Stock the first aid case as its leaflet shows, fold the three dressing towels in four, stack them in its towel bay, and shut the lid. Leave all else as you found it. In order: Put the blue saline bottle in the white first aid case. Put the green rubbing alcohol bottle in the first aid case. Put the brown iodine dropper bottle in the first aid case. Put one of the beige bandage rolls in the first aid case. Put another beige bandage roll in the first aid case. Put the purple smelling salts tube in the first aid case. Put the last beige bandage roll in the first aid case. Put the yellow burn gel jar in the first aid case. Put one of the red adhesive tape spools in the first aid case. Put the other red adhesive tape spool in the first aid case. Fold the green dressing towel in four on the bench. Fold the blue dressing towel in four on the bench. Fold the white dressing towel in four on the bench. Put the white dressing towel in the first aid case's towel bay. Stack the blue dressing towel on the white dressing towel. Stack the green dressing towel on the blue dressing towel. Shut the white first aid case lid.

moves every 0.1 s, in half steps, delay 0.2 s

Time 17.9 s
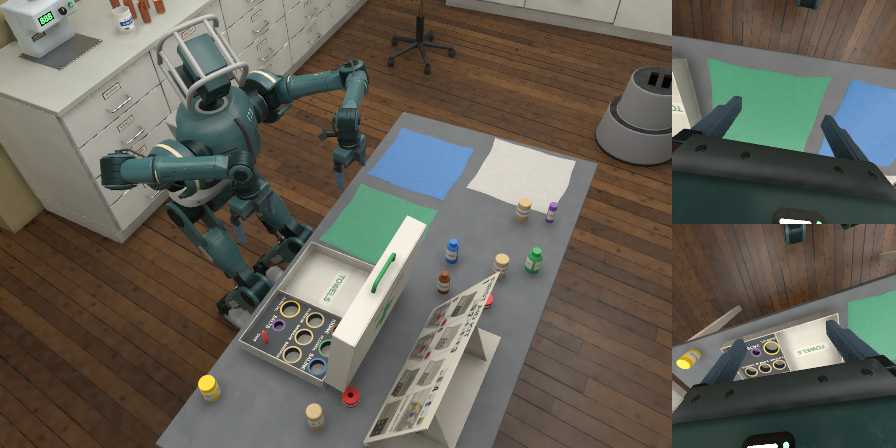C548 R422781506500600500557499582110e347725507 L487801572500600500556500583110e493759646

hold
E510500
E534499
E568497
E599496
E619496
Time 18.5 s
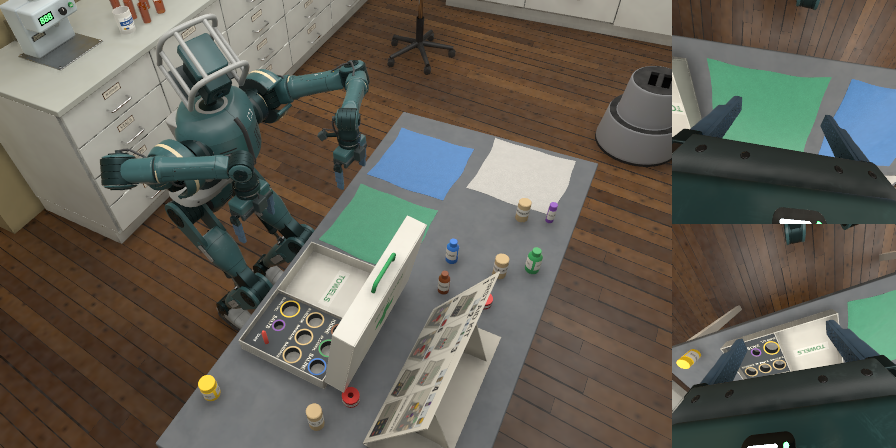C548 R422781506500600500557499582110e347725507 L487801572500600500556500583110e493759646

E623496
E610496
E581497
hold
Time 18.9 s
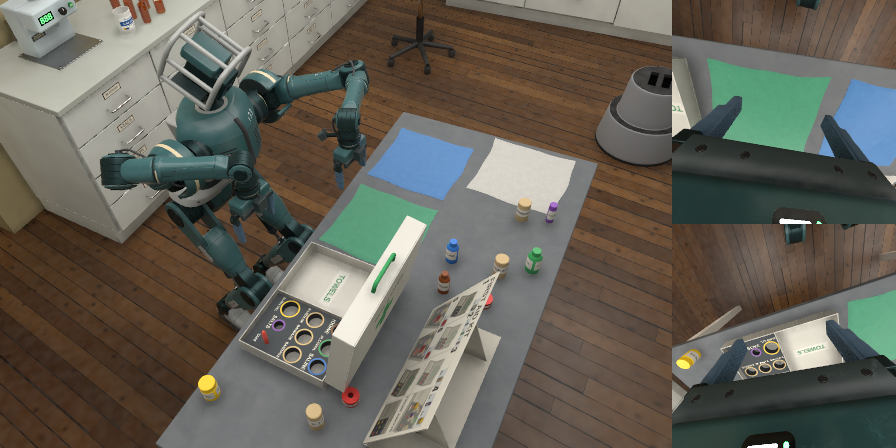C548 R422781506500600500557499582110e347725507 L487801572500600500556500583110e493759646

hold
hold
hold
hold
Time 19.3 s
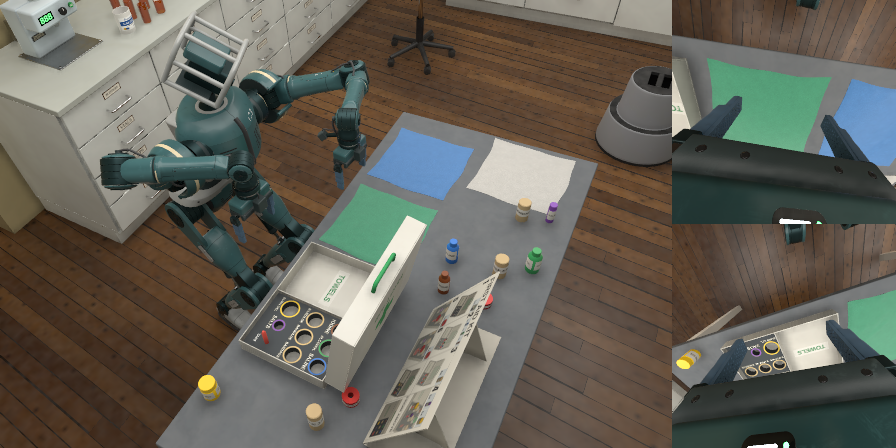C548 R422781506500600500557499582110e347725507 L487801572500600500556500583110e493759646

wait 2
L503498510500492500500
L506498519500484500500
L508496529500476500500
L510494537500472500500
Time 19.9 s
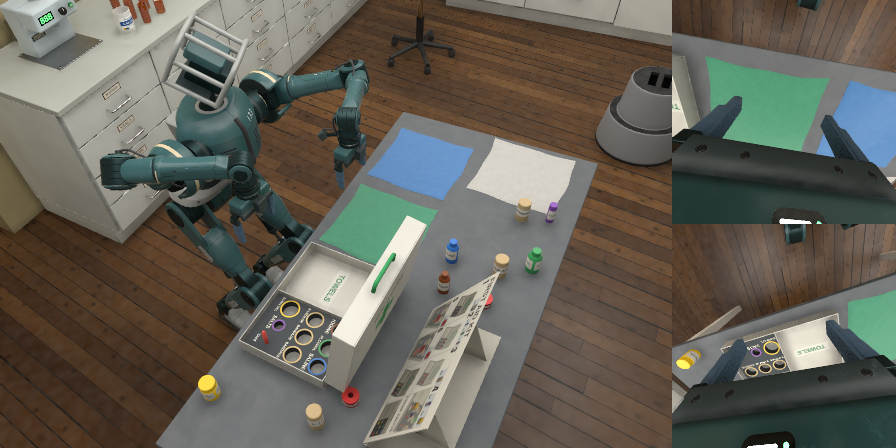C548 R422781506500600500557499582110e347725507 L488801574500600500551500586110e493759648

L511494541500470500500
L511494541500468500500
L513494541500466500500
L513494541500466500500
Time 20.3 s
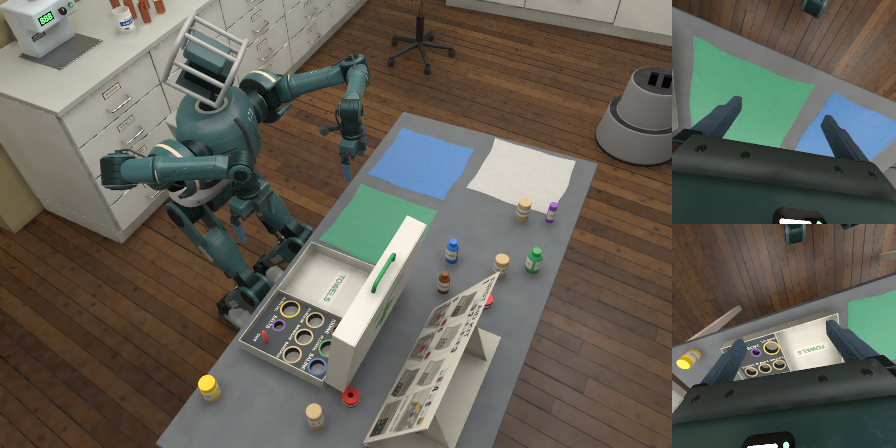C548 R422781506500600501557499582110e347725507 L490799583500600500530500595110e494759656

L511496541500468500500
L511494541500468500500
L513494543500466500500
L513494541500466500500
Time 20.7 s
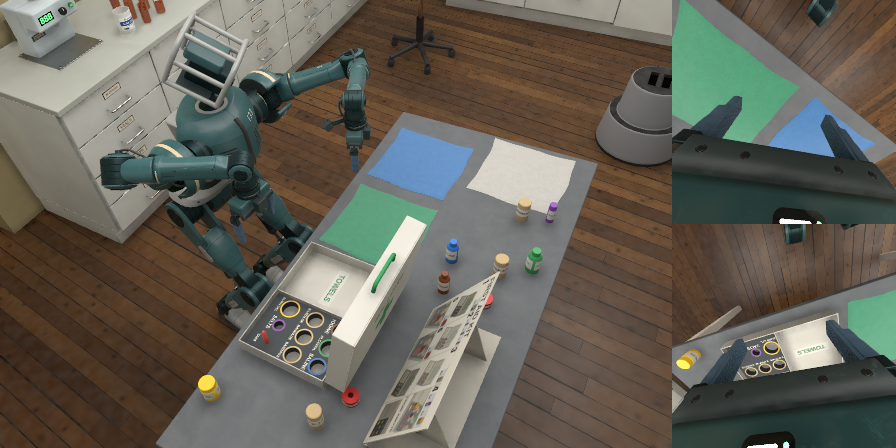C548 R422781506500600501557499582110e347725507 L492798591500600500508500600110e493759663

L511494541502468502500
L511494543502468502500e491496539
L511494541500468500500
L511494541500466500500
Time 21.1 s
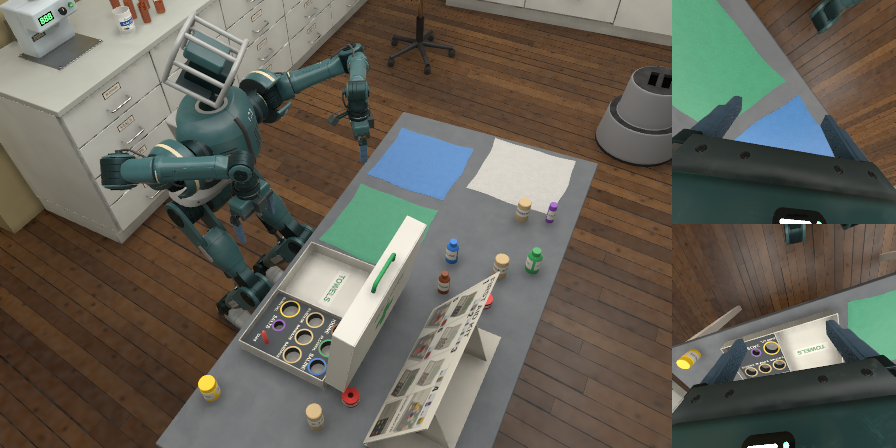C548 R422781506500600501557499582110e347725507 L495797601499600500479500598110e492759674

L511494541500466500500
L511496541500468500500
L511494541500468500500
L509494541500468500500
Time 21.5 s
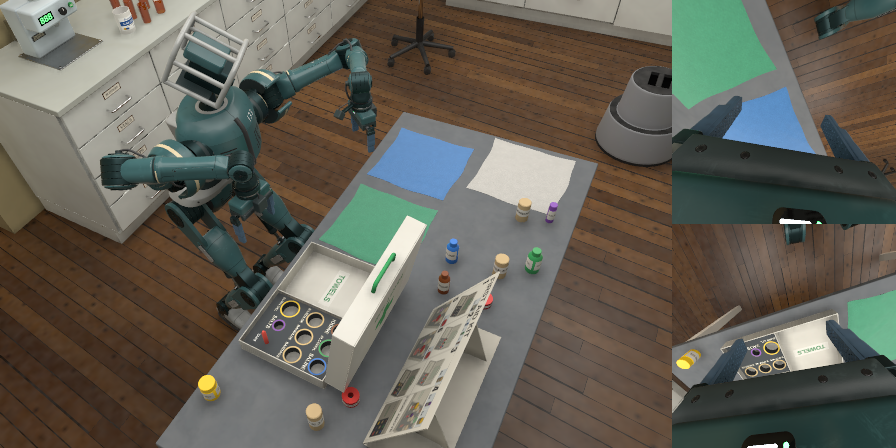C548 R422781506500600501557499582110e347725507 L498796610500600500455500589110e489760683

L509494541500468500500
L509494539500468500500
L507494539502466500500
L507494541502466500500
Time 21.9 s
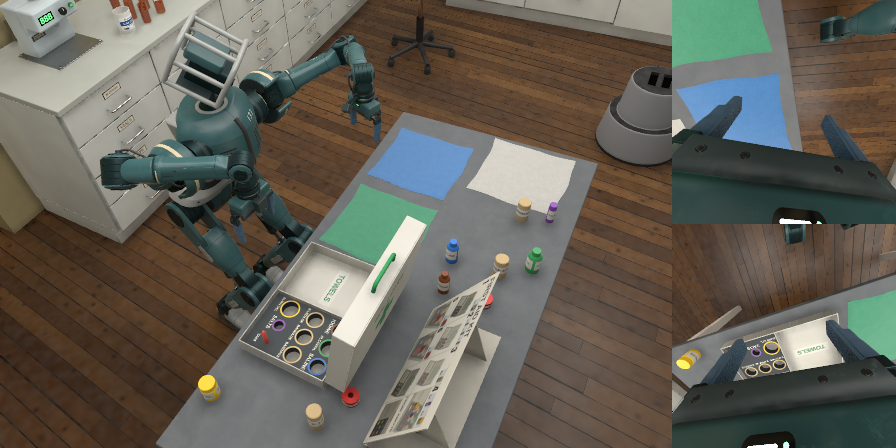C548 R422781506500600500557499582110e347725507 L499794618500600499436500577110e487761688

L507496541500468500500
L505496540500468500500
L505494538498468498500
L505494538494468499497
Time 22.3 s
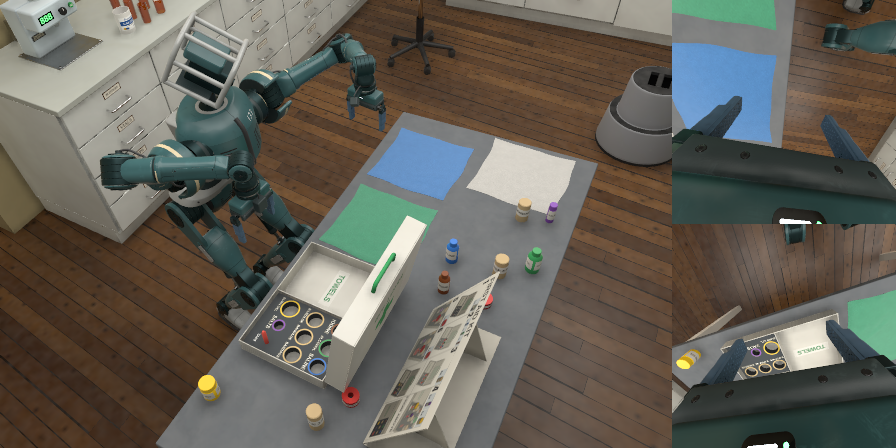C548 R422781506500600500557499582110e347725507 L501793628500600500417500556110e483764697

L504494536492468497500
L504496534492470497497
L504496534492470497500
L504494534490468497500
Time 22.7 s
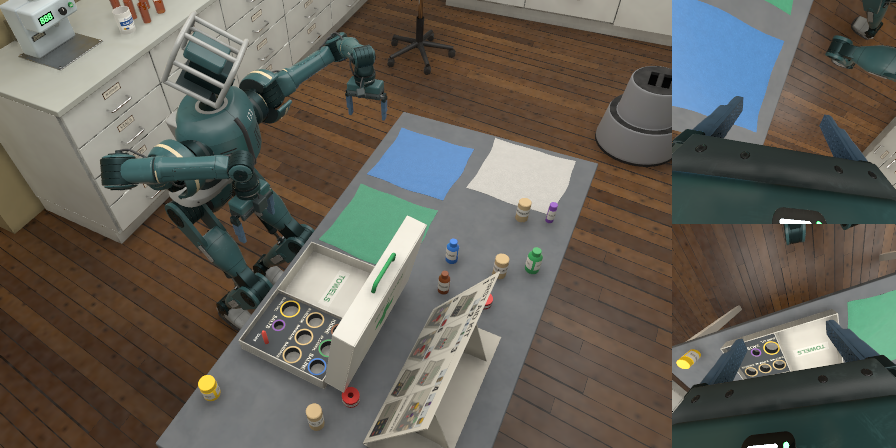C548 R422781506500600501557499582110e347725507 L502792636503600494406504534104e478767705

L504494534489468495500
L504494536489470495496
L502496534490470497500
L502496534490468497500
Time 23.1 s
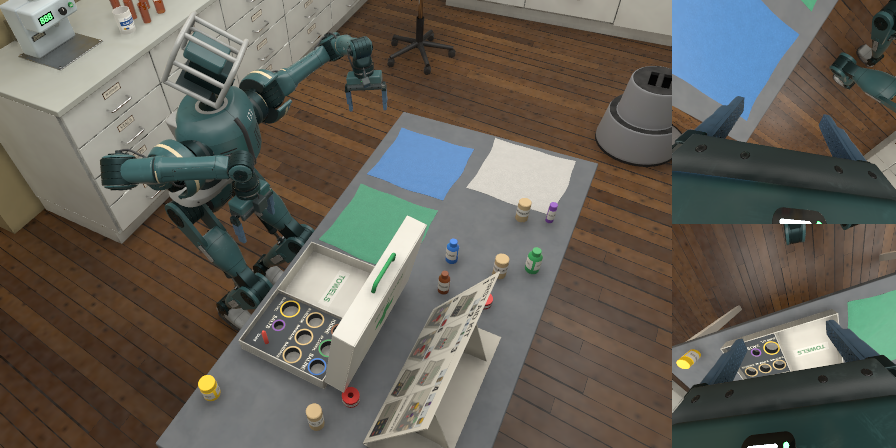C548 R422781506500600501557499582110e347725507 L503791643507599488401509512101e474770710

L502494534492470497500
L502494534492470497495
L502494534489468495500
L500494534489468495500
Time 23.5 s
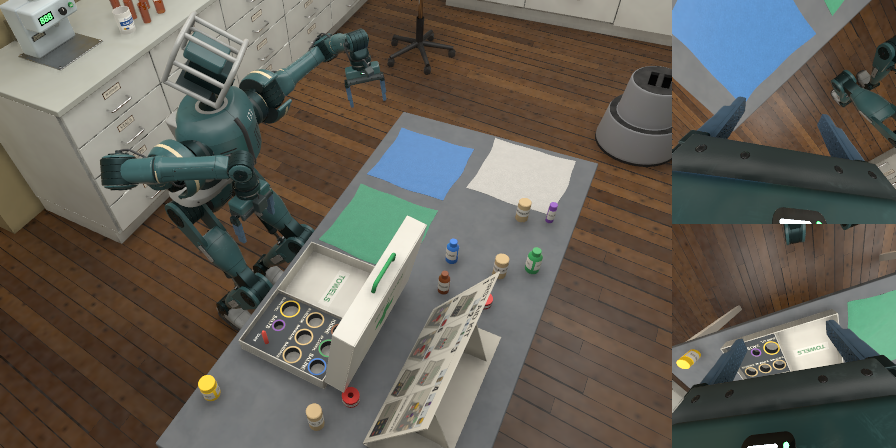C548 R422781506500600501557499582110e347725507 L503789652514598483402511485095e466775718

L500496534490470497500
L500496536490470497496
L500494536492470497500
L500494536491468495500e475524511
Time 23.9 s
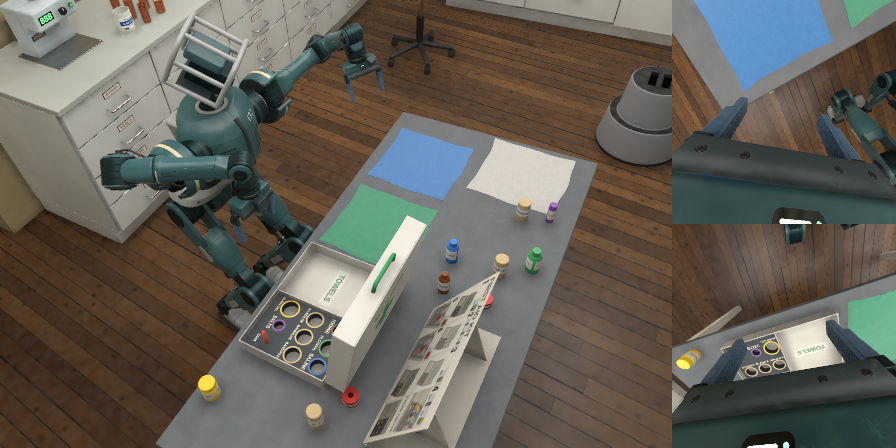C548 R422781506500600501557499582110e347725507 L503788659521595479409512461091e459780723

L500494534489468495500e477528511
L500496534490470497496
L500496536490470497500
L500494536489468495500
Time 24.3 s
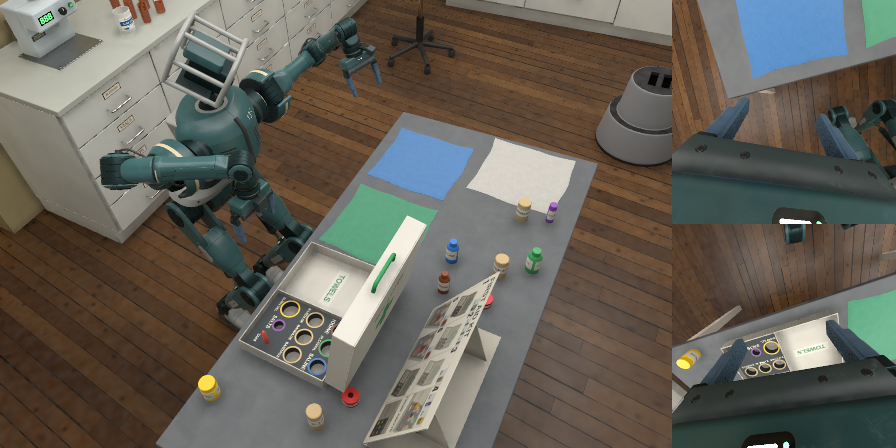C548 R422781506500600500557499582110e347724507 L503787667529593478421510439087e454785726

L500494536491468495500e469512514
L500494536490470497496e465502514
L500494536490470497500e463502514
L500494536490468497500e461500515
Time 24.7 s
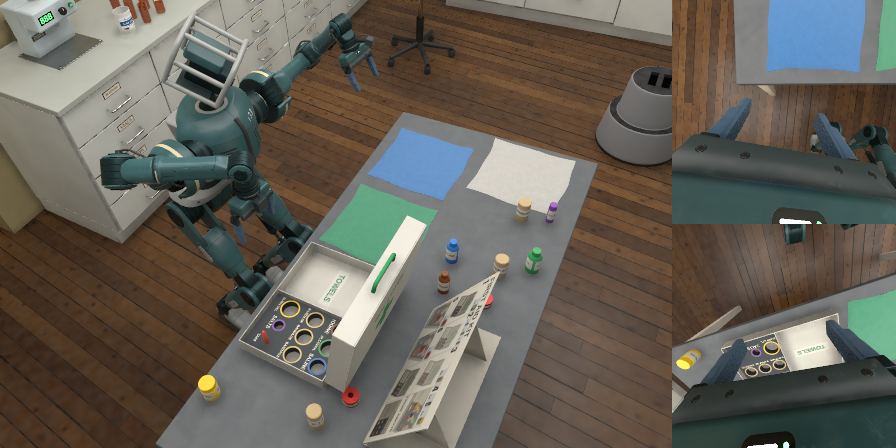C548 R422781506500600501557499582110e347725507 L503786675538590479439507421083e447788728

L498496534492470497500e463498512
L500496532492472497496e467496510
L499496528492476497500e473500507
L500496520494482497500e480498504
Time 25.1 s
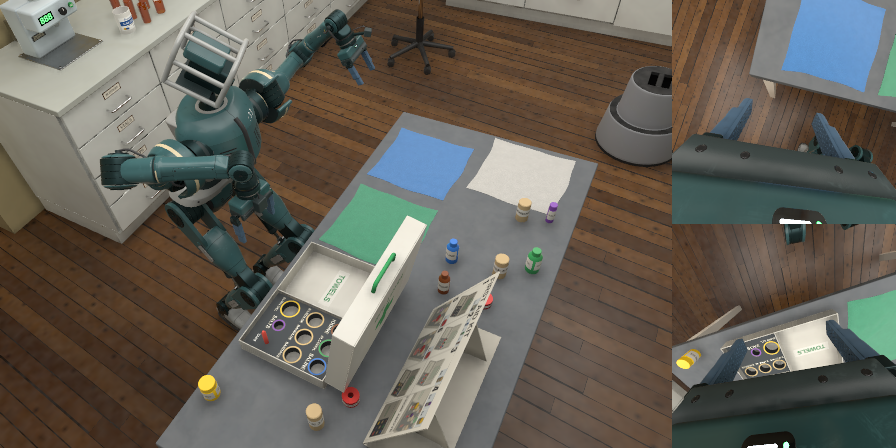C548 R422781506500600500557499582110e347724507 L503785682544588481456503410080e441787731

L499498512e484496504
Le496498500
L500500500
hold
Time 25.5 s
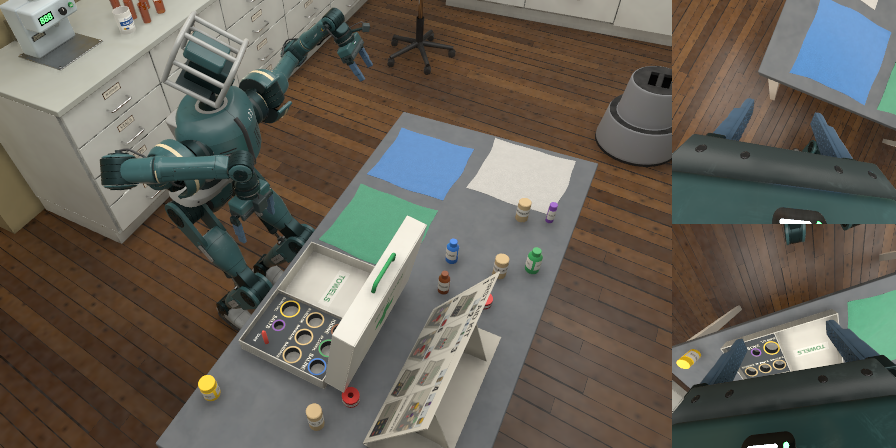C548 R422781506500600500557499582110e347725507 L503784686547587483466500406079e435787732

hold
B502501495
B506502485
B510504474
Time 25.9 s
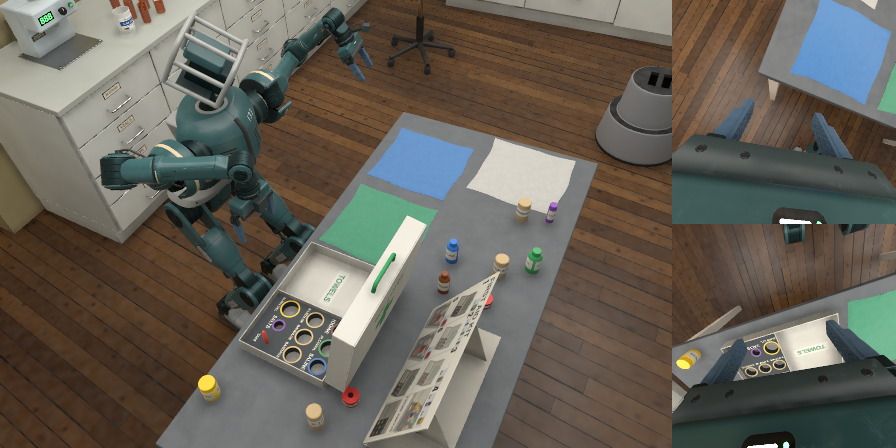C548 R422781506500600500557499582110e347725507 L503784686547587483466500406079e436787732

B514505465
B518507455
B521508446
B523508440
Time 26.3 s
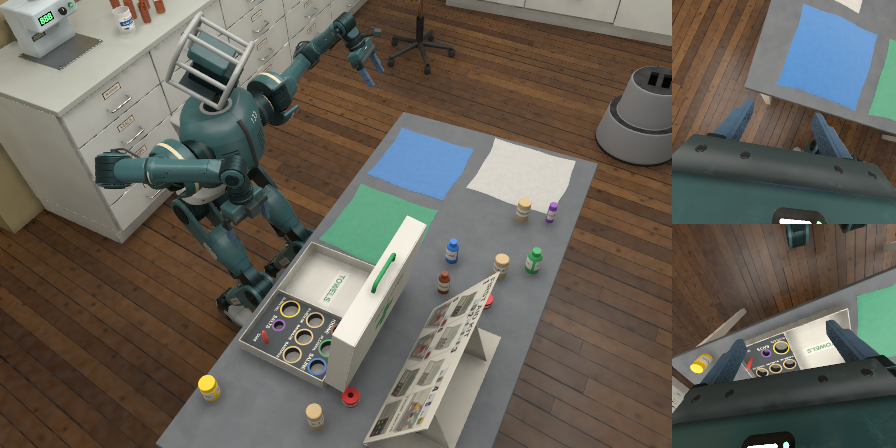C548 R417781501501600500564499577110e344725508 L514784673545587479458500409079e448787726

B526509434
B528510428
B530510425
B530510424
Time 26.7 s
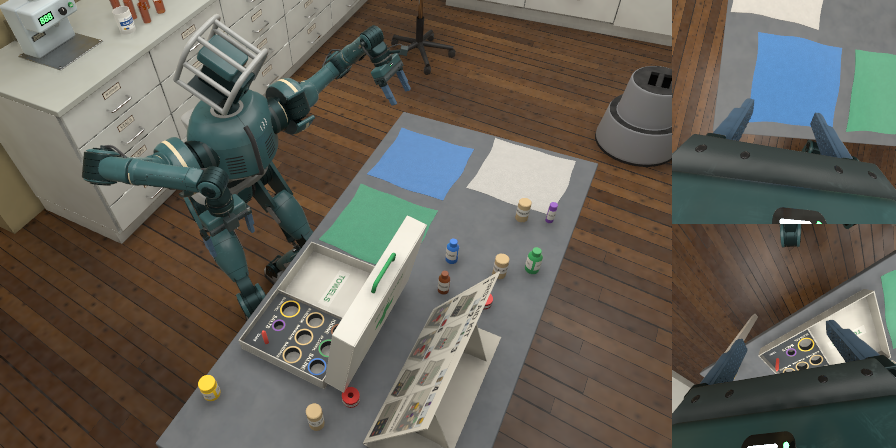C548 R405781492501600500578499563110e335725512 L533784642540587470441500419079e477787708

B530510424
B531510422
B530510425
B528509428
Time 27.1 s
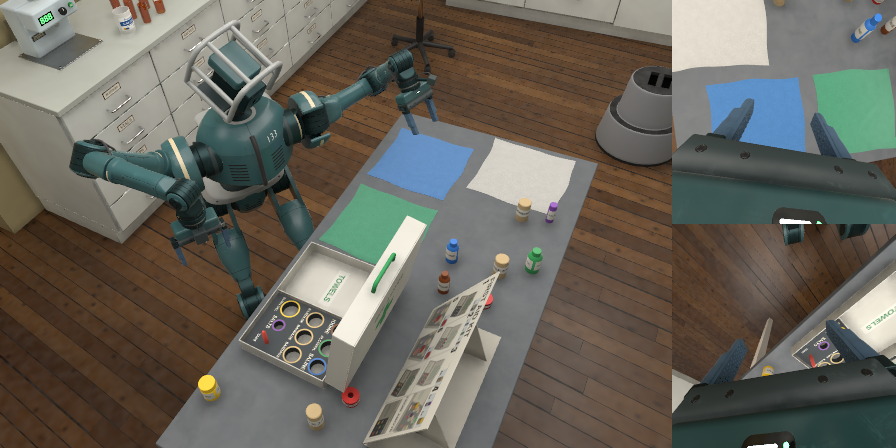C548 R388781484501600500590499543110e325725520 L548784600532587462424500435079e509787677

B526509433
B524508439
B521507448
B517506457
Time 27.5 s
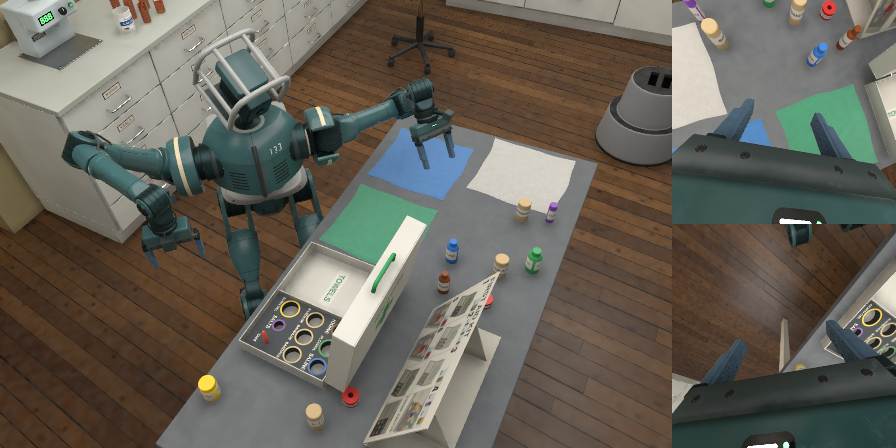C548 R369781480501600500598499520110e316725532 L553784554522587455411500455079e535787634

B513505465
B509504475
B505503485
hold
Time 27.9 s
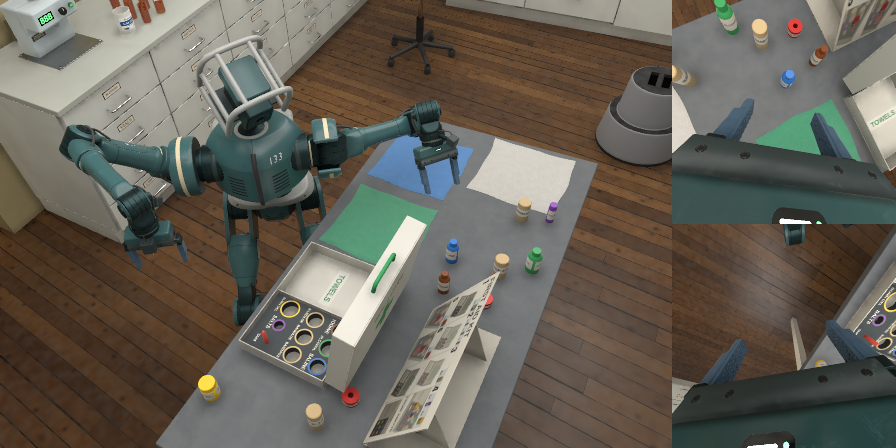C548 R361781480501600500600499509110e313725537 L551784533517587453406500465079e542787614

hold
hold
hold
L503482488500498500504e509482487
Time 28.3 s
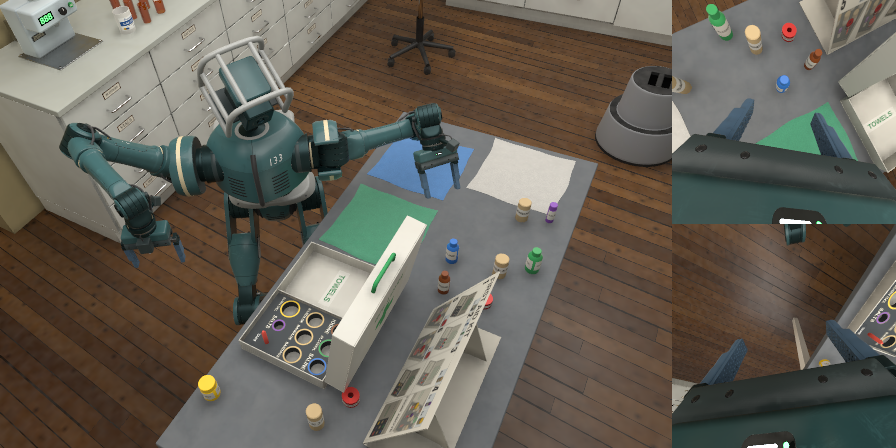C548 R360781480501600500600499508110e313725538 L551784532517587453406500466079e543787613

L507462474500496500510e517466473
L512446460498494499500e523450453
Re500500500 L514432449498492499508e526450434
L515422443498492499500
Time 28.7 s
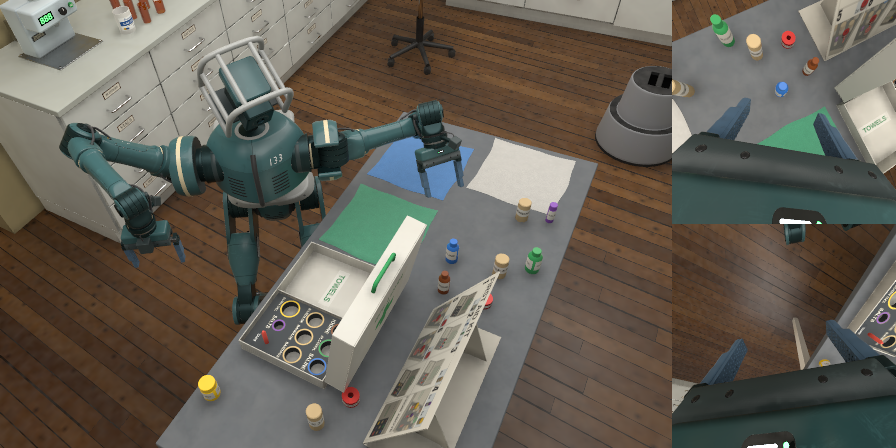C548 R360781480501600500600499508110e313724538 L552777527518586453407500464089e546780607

L514426445498492499500
L510454466
Le500494481
L502498501
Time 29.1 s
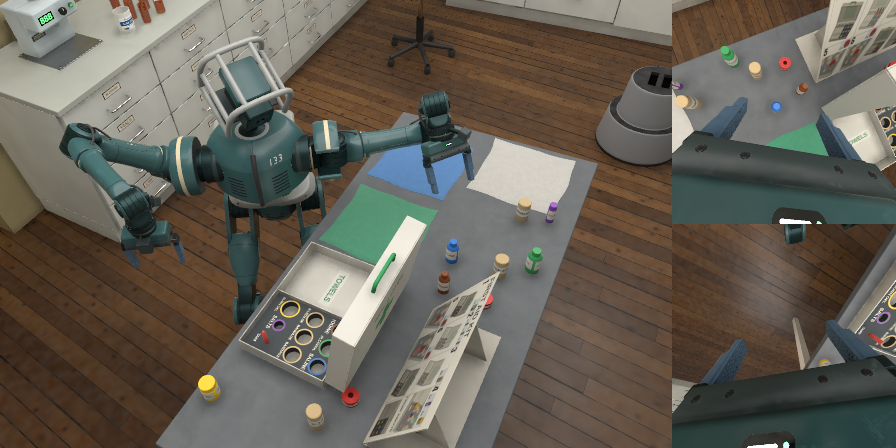C548 R360781480501600500600499508110e313725538 L555762516521586453409500459096e551774587

Re500502500 L500500500e497490515
Le496488521
hold
Le494484520
